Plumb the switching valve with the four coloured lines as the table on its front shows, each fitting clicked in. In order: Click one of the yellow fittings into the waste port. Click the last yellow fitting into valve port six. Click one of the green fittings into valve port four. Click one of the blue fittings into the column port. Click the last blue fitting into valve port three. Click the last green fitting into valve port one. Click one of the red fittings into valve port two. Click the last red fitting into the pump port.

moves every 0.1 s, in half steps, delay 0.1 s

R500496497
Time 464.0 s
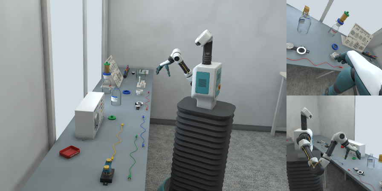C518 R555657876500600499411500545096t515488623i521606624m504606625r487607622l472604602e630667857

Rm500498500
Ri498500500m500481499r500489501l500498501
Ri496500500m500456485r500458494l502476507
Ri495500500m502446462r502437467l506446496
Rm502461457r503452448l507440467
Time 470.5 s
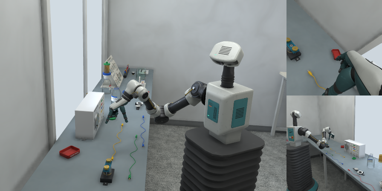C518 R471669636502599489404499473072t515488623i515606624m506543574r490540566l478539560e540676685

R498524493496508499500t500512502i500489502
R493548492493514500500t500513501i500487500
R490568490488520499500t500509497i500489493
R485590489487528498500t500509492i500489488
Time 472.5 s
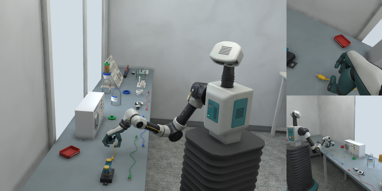C518 R466710625498596471400500507013t517527606i517567607m506543574r490540566l479539559e560696666

R509550467
R506540482
R505526494
R503514500
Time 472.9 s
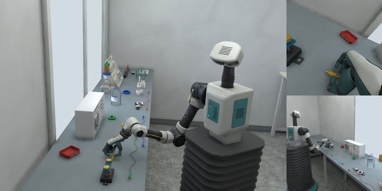C518 R467721620498596471400500508014t517527606i517568607m506543574r490541566l479539560e566700656

R501504498
R501500498
hold
hold
R503498500
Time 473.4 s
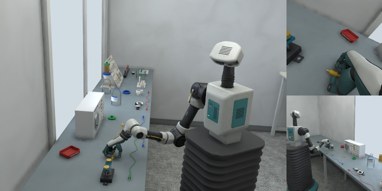C518 R467722620498596471400500508014t517527606i517568607m506543574r490541566l479539560e566700656

R503502500
R503506500
R501508498
R501506498
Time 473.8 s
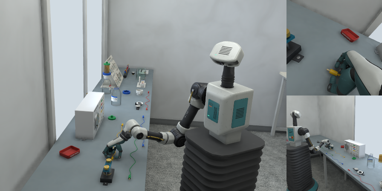C518 R467723620498596471400500508014t517527606i517568607m506543574r490541566l479539560e567700656

R501506498
R503506500
R503506500
R503496500
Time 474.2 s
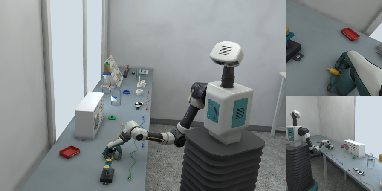C518 R467725620498596471400500508014t517527606i517568607m506543574r490541566l479539560e567700656

Rt500499501
R501496498
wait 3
Rt500502500i500498500
Rt500505500i500496500
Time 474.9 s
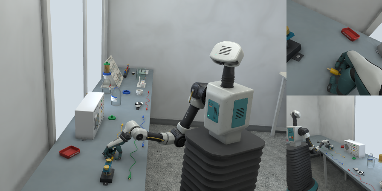C518 R467725620498596471400500508014t517526606i517568607m506543574r490541566l479539560e567700656

hold
Ri500496500
Ri500496500
Rt500501500i500496500
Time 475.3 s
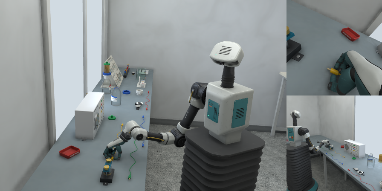C518 R467725620498596471400500508007t517531606i518563607m506543574r490541566l479539560e567700656

Rt500497500i500495500
Ri500495500
Ri500495500
Ri500495500
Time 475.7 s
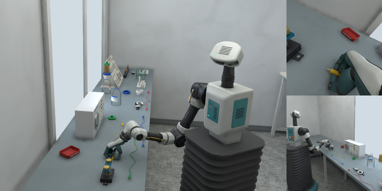C518 R467725620498596471400500508006t517529606i518558608m506543574r490541566l479539560e567700656

Ri501495500
Ri501495500
Rt501509497i502493495m500500499r500500499l500500499
Rt502519491i503486488m500500497r500500497l500500497
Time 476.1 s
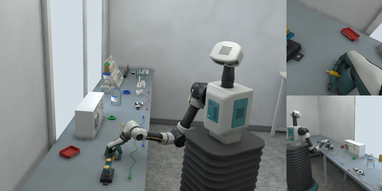C518 R467725620498596471400500508005t517528606i519553608m506543574r490541566l479539560e567700656

R501498498t504527484i505479481
Ri505478481m500500497r500500497l501500497
R501500498t503526483i506475480m500500497r500500497
Rt502521486i505478483m500500497l501501498
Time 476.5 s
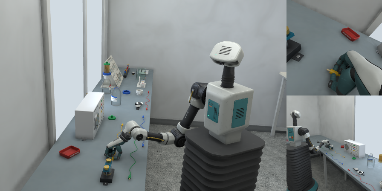C518 R467725620498596471400500508000t518534606i519554607m506543571r490540563l479539557e567700656

R503500500t501517489i504480486m500500497r500500497l500500498
Ri505480485m500500497l500500498
Rt502520486i505477482m500500497r500500497l500500498
Rt502523483i506475479m500500497l500501498
